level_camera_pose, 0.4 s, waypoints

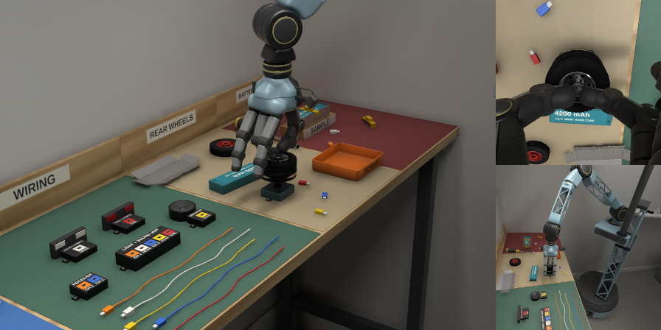R 54 613 1510, 0 100 0, -68 0 -73, 3, tips 0 -15 158, 30 94 176, 0 11 160, -30 96 176. Base. Camera 712, -1 39 92, 100 2 0
R514653627500600500432500427003t500500500i500500500m500500500r500500500 B500500500

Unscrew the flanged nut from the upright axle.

R514653627500600500501500400000t500505497m500492496
